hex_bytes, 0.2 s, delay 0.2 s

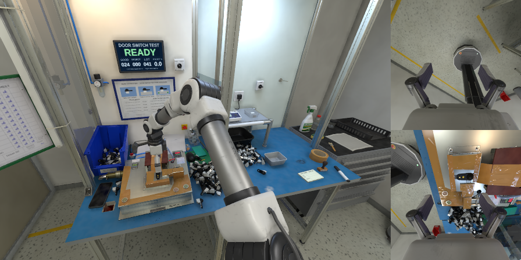R -180 532 612, 0 100 0, -21 0 98, 96. L -561 430 -30, 0 100 0, 53 0 84, 96. Camera 758, 0 48 88, 100 0 0

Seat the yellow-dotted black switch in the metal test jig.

7F87EF7F6800800800000805802802800800800000
